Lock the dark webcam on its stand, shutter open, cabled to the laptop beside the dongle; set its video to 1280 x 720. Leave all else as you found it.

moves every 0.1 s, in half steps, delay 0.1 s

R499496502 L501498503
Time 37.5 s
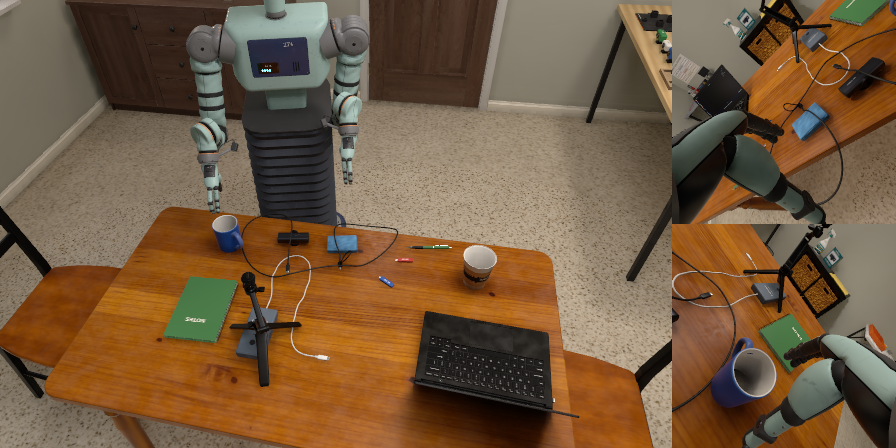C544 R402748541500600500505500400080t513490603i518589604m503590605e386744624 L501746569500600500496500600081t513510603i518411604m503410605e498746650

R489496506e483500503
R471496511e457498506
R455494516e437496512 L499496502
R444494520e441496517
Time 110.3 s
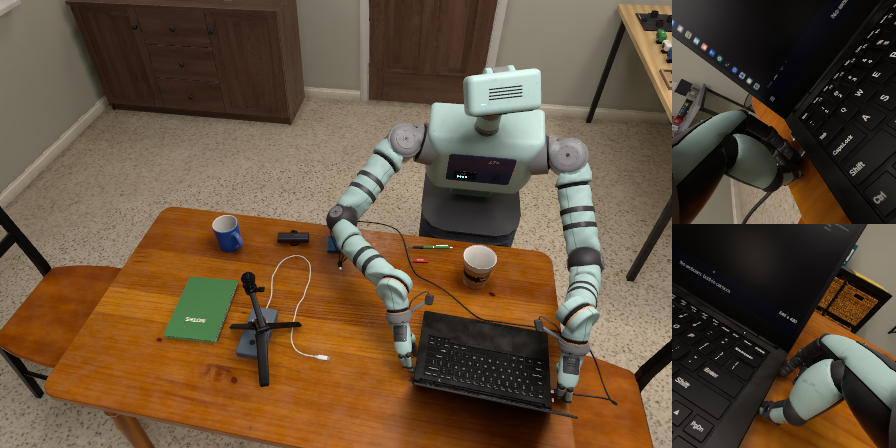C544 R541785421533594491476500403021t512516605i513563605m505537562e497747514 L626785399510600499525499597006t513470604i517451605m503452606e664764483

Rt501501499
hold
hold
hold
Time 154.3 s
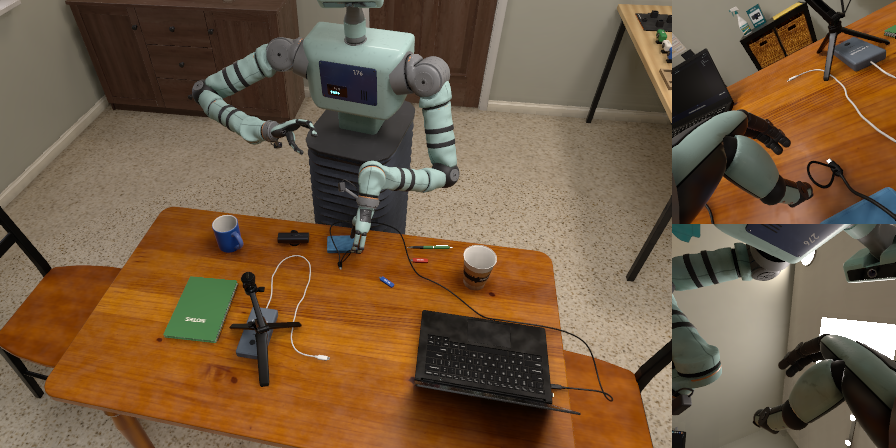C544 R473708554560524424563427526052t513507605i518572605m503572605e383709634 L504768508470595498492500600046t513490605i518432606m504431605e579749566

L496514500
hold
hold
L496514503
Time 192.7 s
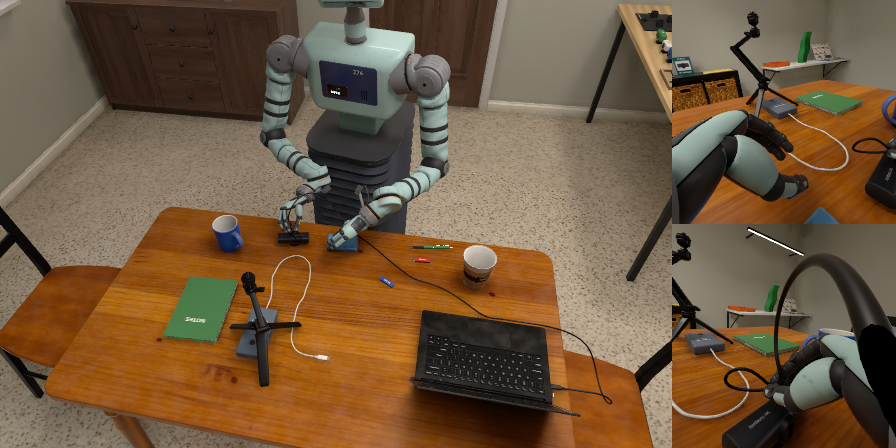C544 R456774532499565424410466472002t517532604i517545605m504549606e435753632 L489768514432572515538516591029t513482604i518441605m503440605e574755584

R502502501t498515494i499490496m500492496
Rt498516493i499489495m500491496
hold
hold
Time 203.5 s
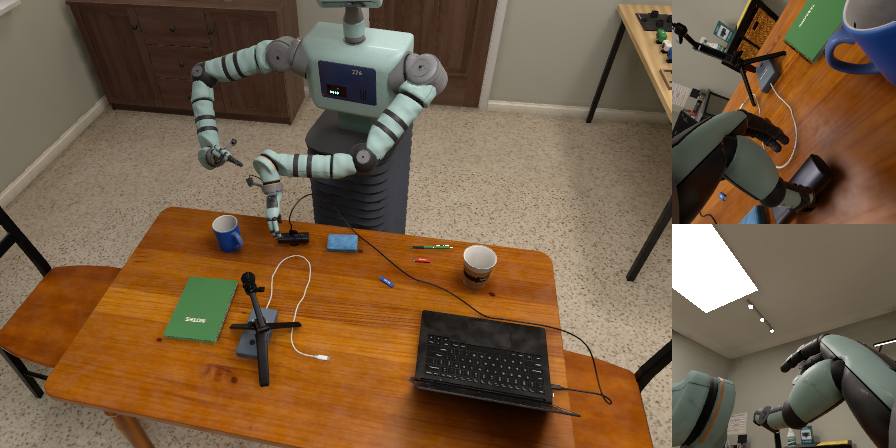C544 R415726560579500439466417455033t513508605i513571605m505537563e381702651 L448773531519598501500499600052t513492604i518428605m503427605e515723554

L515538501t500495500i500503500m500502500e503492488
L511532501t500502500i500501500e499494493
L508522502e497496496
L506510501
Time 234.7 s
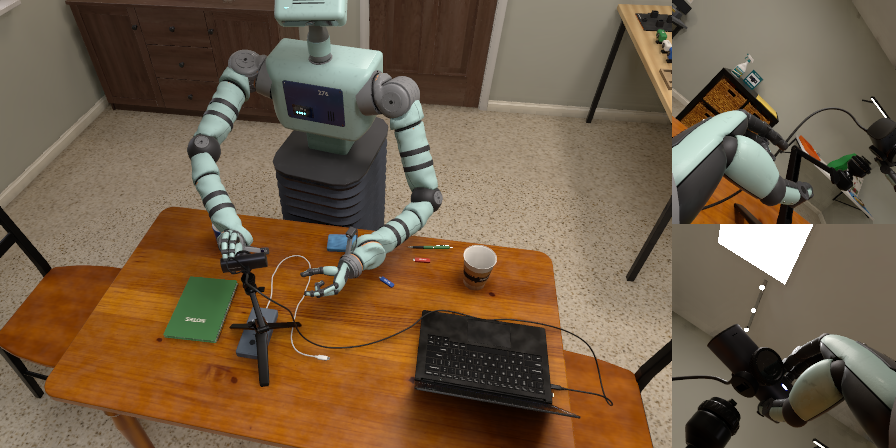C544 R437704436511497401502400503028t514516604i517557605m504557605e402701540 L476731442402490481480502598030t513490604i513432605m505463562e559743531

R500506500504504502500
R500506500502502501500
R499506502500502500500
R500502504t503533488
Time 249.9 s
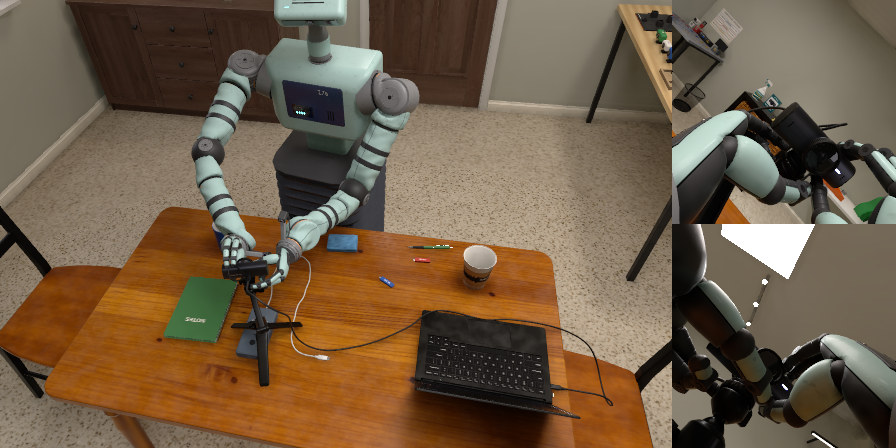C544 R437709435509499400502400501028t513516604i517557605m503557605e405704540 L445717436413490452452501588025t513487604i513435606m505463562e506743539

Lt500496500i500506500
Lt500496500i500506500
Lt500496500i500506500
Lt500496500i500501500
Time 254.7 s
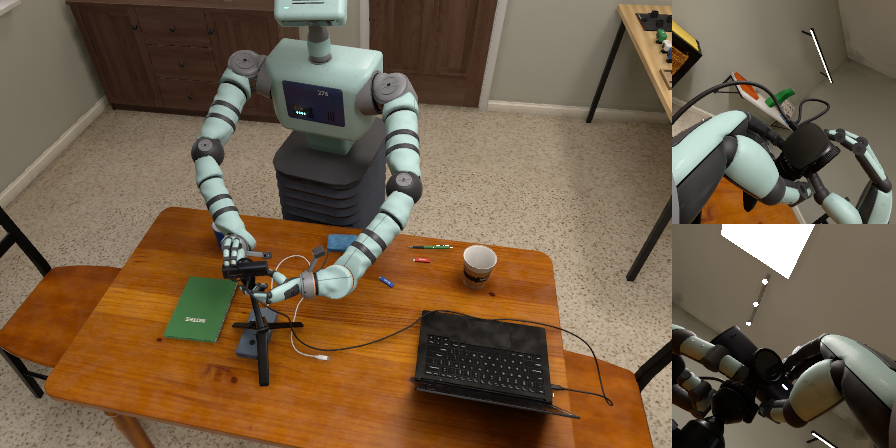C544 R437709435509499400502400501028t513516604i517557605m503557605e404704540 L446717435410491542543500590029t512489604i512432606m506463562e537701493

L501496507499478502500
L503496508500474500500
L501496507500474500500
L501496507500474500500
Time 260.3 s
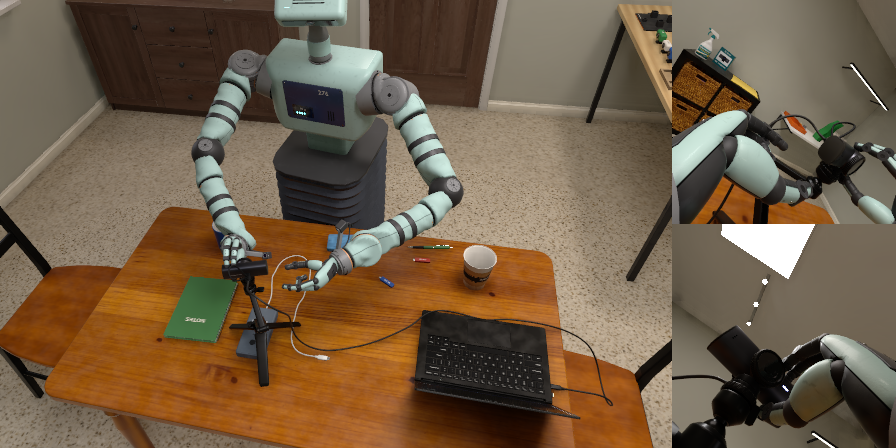C544 R437709435509499400502400501034t512513605i518560605m504560606e404704540 L468719438401511502503505600028t513489604i512433605m505464562e569714507

Rt501497500i500506500m500506500 L526504525490500464500
R497496505t501500500i500504500m500504500 L527502528490498464500
R492496507t500498500i500506500m500506500 L525502527490498464500e533444496
R490496513 L523504526492500465500e528438493
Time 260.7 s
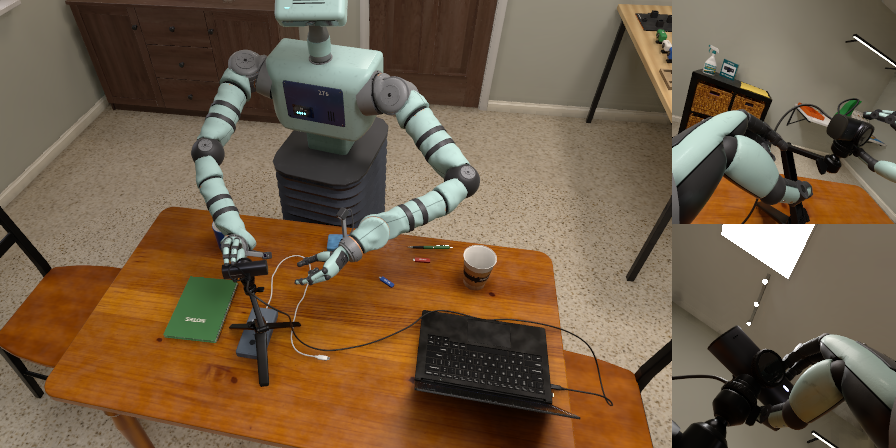C544 R436709436509499400502400501044t513510604i518567605m503567606e404704540 L476722444409540498504512599028t513489604i512433605m505464562e578705507

R489498532 L525504527493500463500
R490498555i500501500e445498523 L525504527491498463500
R492496569 L522504528491498463500
R491496575 L522504528491500463500
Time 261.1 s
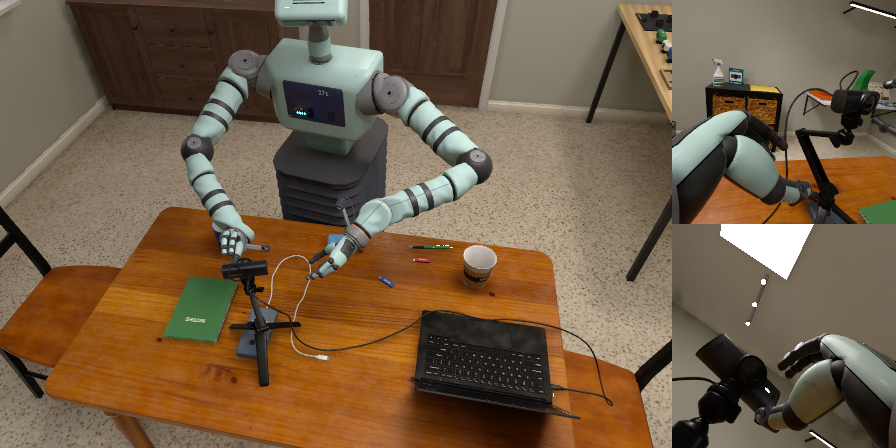C544 R435709445509500400502400500048t512509604i518569605m503570606e392703545 L481724448421561494505516599028t513489604i512433605m505464562e583694507

R484494576 L525504527491500463500
R479492574 L523504526493498463500
R477492573e448496540 L523504526492498465500
R473492571 L523506526490498464500
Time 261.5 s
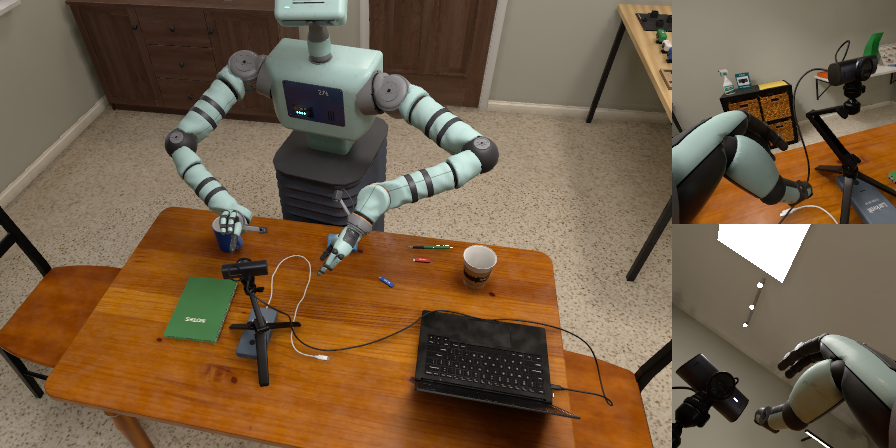C544 R431708462509500400502400500048t512509604i518569605m503570606e379704555 L487726454440579489509521597028t513489604i512433605m505464562e585686507

R473492571 L523506526491498463500
R473492571 L523506526491498463500
R473490571 L523506526491498463500
R473490571 L521506525493498463500
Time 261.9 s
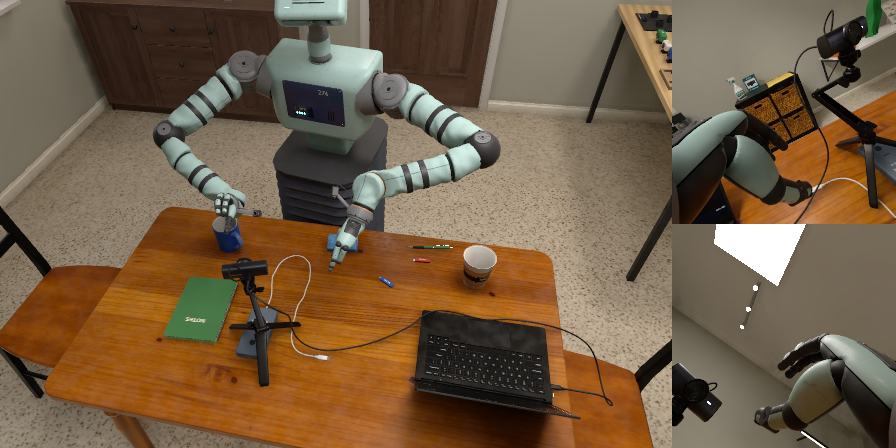C544 R425707477509500400502400500048t512509604i518569605m503570606e369703566 L493729459465592482514525596028t513489604i512433605m505464562e584683506

R474492570e464488547 L521510525493498463500
R474492565 L521508525492498465500
R480492552 L518506522492498470500
R486494540 L514504518493498477500
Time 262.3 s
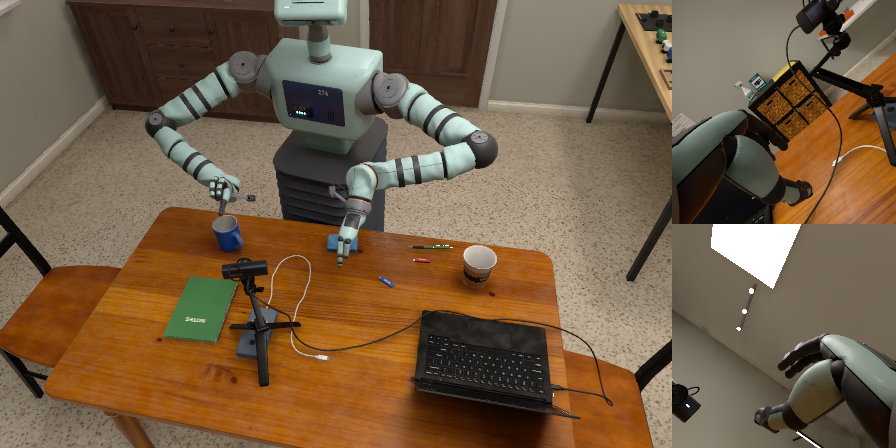C544 R420705490509500400501400500048t512509604i518569605m503570606e361701576 L499731464489596476519526595028t513489604i512433605m505464562e582682505

R492496523 L508502511497500488500
hold
hold
hold
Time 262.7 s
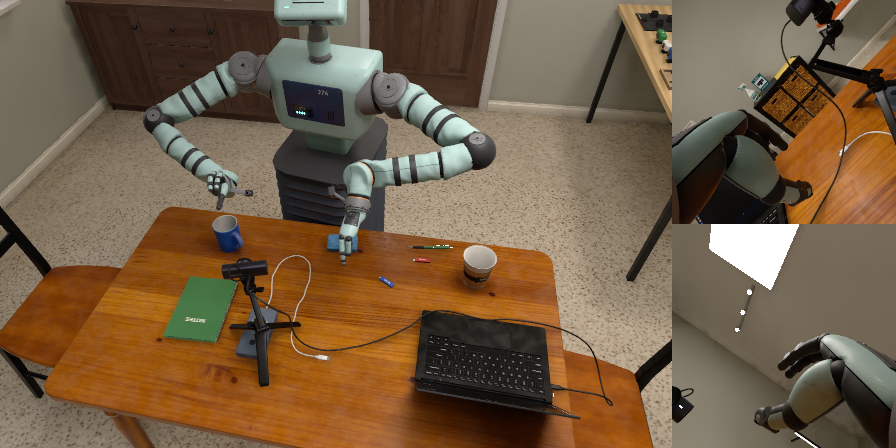C544 R418705493509499400502400501048t512509604i518569605m503570606e360700579 L500732465494596474521526594028t513489604i512433605m505464562e581682504

hold
hold
Lt504498500i500497500m500500501
Lt525485499i501484498m500501512
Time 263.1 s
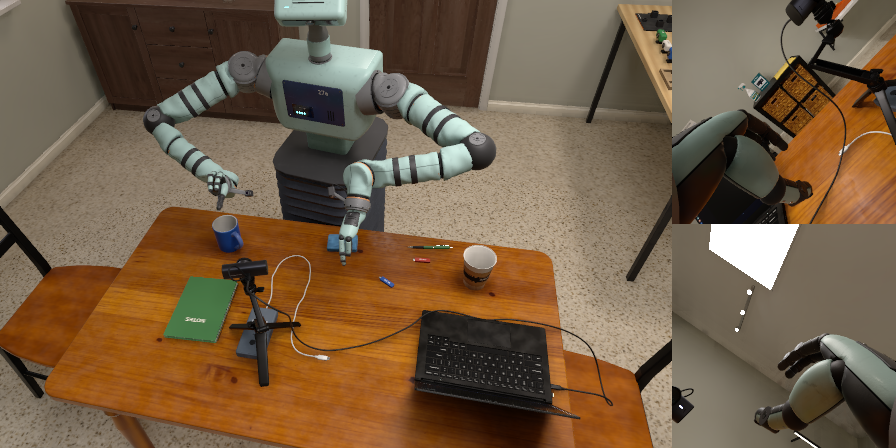C544 R418705493509499400501400501048t512509604i518569605m503570606e360701579 L500732465494597474521526594028t514489605i512432605m505464563e581682504

Lt542466488i504464490m498476538
Lt540449473i507457482m498432537
Lt517442463i507467481m499414512
Lt490452467i506482486m501435489
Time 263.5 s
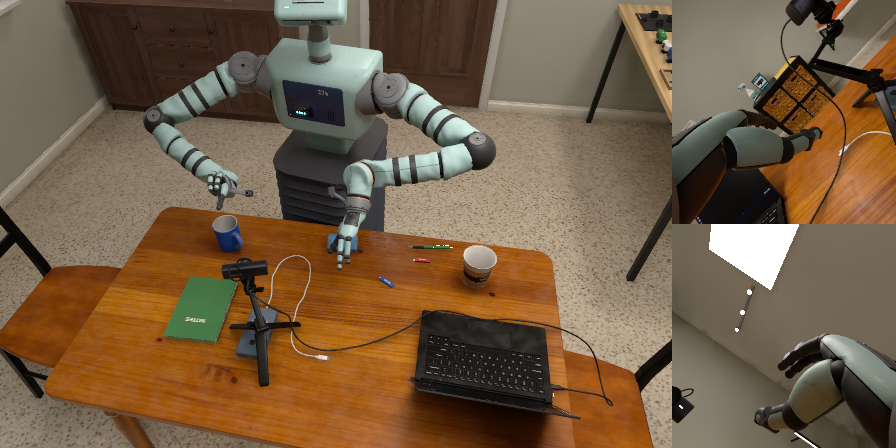C544 R418705493509499400501400501048t512509604i518569605m503570606e360701579 L500732464494597474521526594031t563440581i518388590m503405606e581682504

Lt484472481
Lt490490494i501500500m500493494
Lt498504503i495519515m499516509
Lt496518510i492546524m499557512
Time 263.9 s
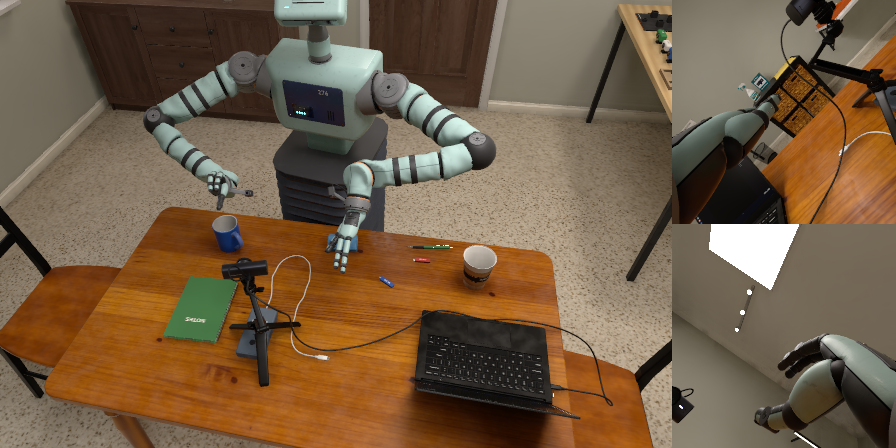C544 R418705493509499400501400501048t512509604i518569605m503570606e360701579 L500732465494597474521526594019t548415564i520386589m503381594e581682504

Lt488530510i493562519m501580485
Lt477537502i498558506m502564462
Lt477533496i501536498m502530462
Lt483520495
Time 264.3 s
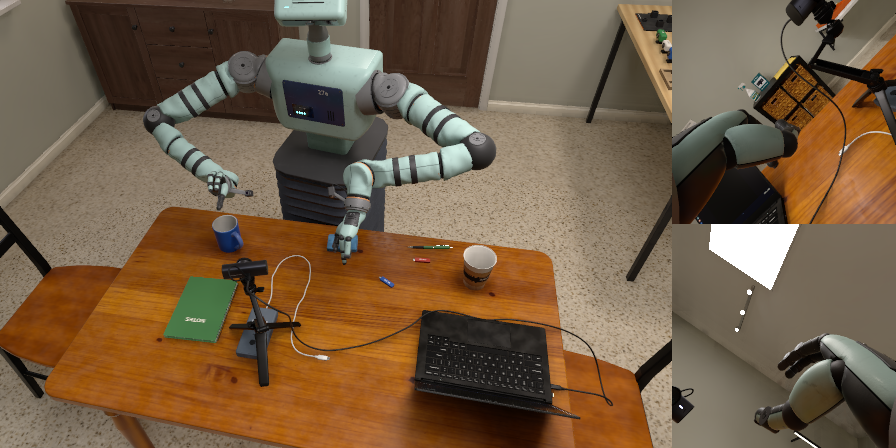C544 R418705493509499400501400501048t512509604i518569605m503570606e360701579 L500732465494597474521526594000t528451571i514455606m505462569e581682504

Lt491510498m501501493
Lt495503497i500501500
Lt497502498 B500503500
Lt498501499i500501500 B498512500
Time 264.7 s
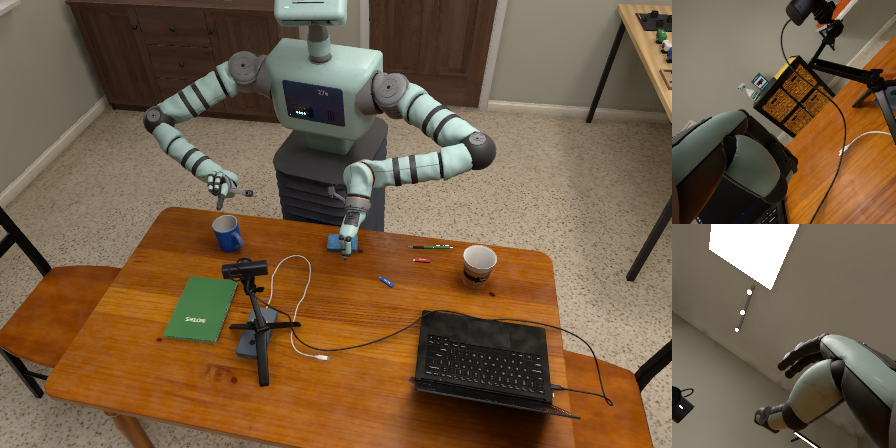C544 R419705493509499400501400501048t512509604i518569605m503570606e361701578 L500732464495597474521526594000t519462569i514459605m506463563e582682504

Lt499501499 B495525500
Lt499500499 B493537500
B492547500
B491555500
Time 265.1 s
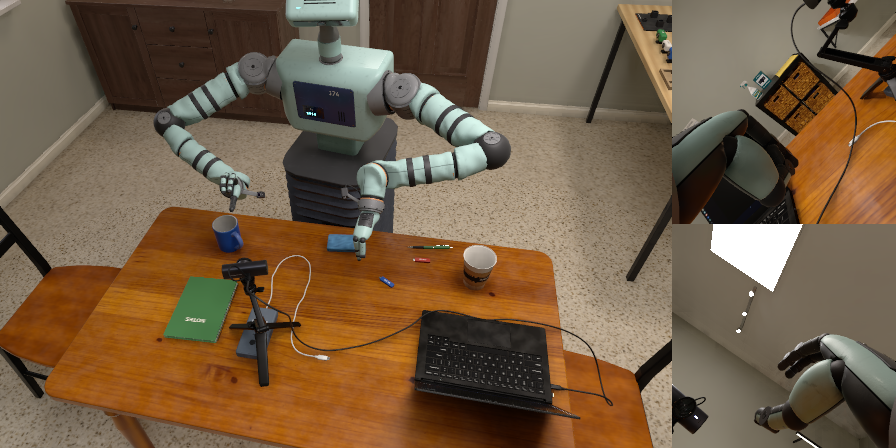C544 R437705489509499400501400501048t512509604i518569605m503570606e376701575 L518732461494596474521526594000t518463568i515460604m506463563e597682501

B490560500
B489561500
B489559500
B490553500
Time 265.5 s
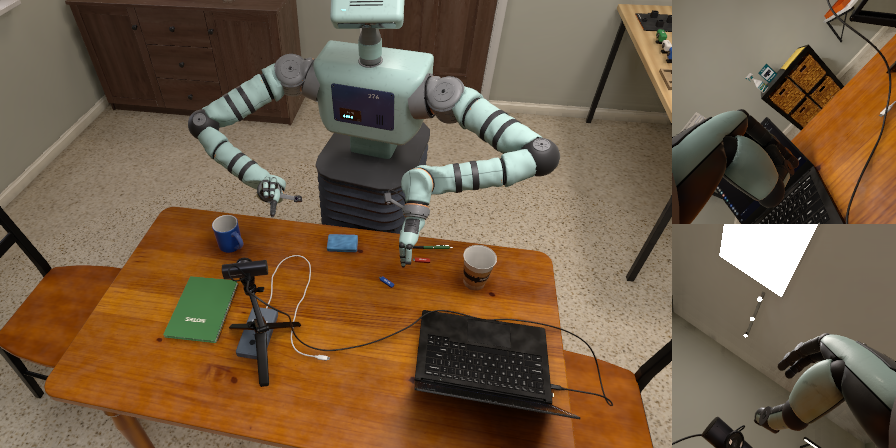C544 R461705484509499400502400501048t512509604i518569605m503570606e402700570 L542732456494597475521526594000t518463568i515460604m506463563e623682496

B492546500
B494537500
B496525500
B498511500
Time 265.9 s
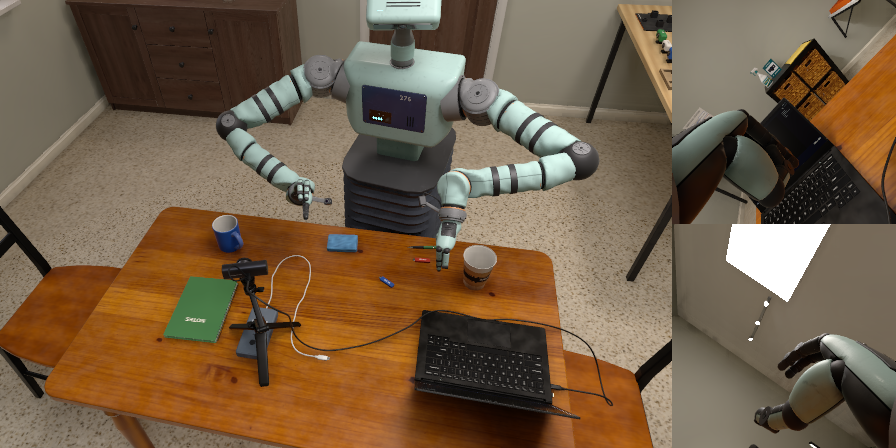C544 R478705481509500400502400501048t512509604i518569605m503570606e418700567 L560732452494597475521526594000t518463568i515460604m506463563e639683492

hold
hold
hold
hold
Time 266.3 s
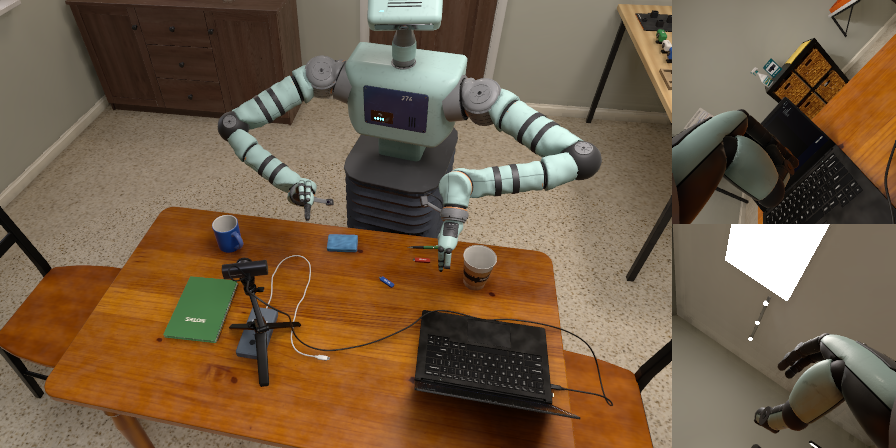C544 R476706481509499400501400501048t512509604i518569605m503570606e419700567 L558732453495596474521526594000t518463568i515460604m506463563e640683492

hold
hold
hold
hold
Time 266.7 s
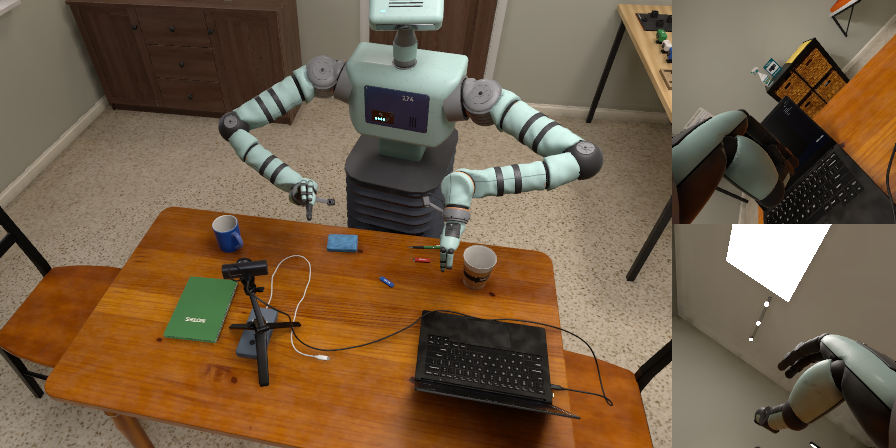C544 R477705481509499400502400501048t512509604i518569605m503570606e419701567 L559732453494597474521526594000t518463568i515460604m506463563e640682492

hold
L502522492500496500500
L502548481500492500500
L504566473500490500500
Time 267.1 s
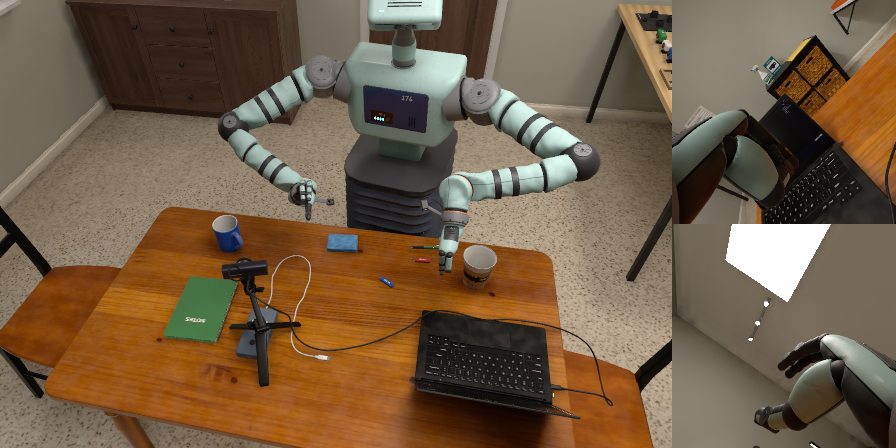C544 R477705481509499400501400501048t512509604i518569605m503570606e419701567 L559737451495597475518526595000t518463568i515460604m506463563e638686492

L503576470500490500500
L503580470500490500500
L503580470498488499500e473548496
L504580469497488501500e469548496
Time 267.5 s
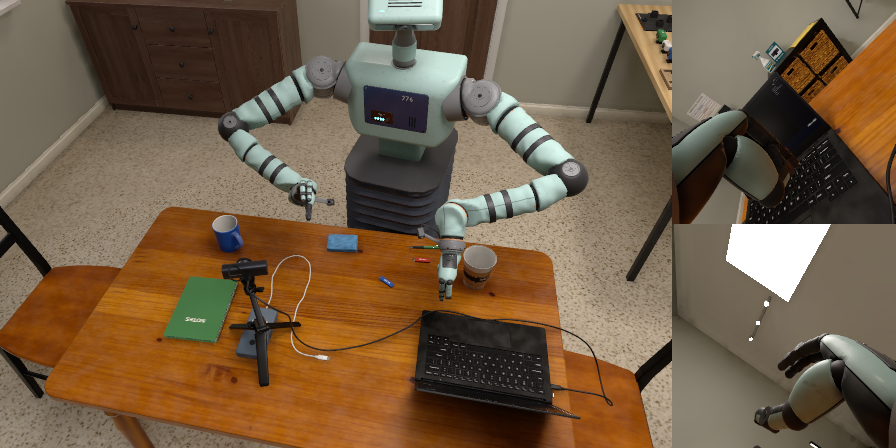C544 R477705481509499400502400501048t512509604i518569605m503570606e419700567 L559755443498597475510525596000t518463568i515460604m506463563e633697491

L504578469497488501500e468546498
L502574477500492500500
L501568487500494500500
L501556494
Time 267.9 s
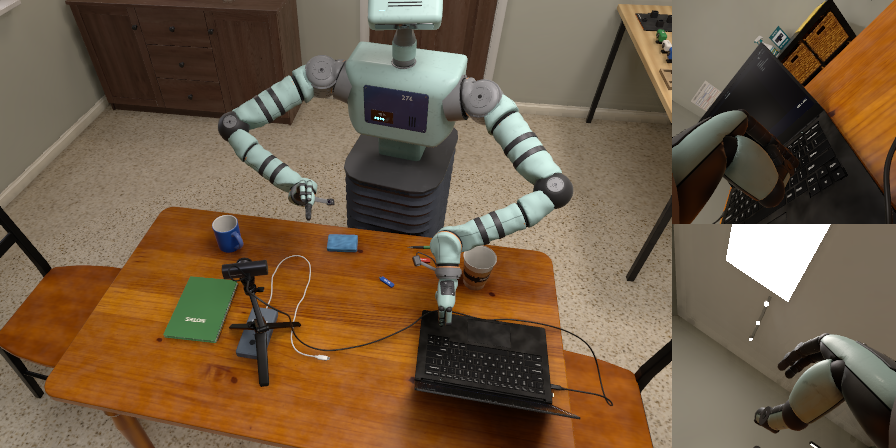C544 R477705481509499400501400501048t512509604i518569605m503570606e419700567 L560773438499597475504525597000t518463568i515460604m506463563e628707491

L501540498
L501522503
hold
hold
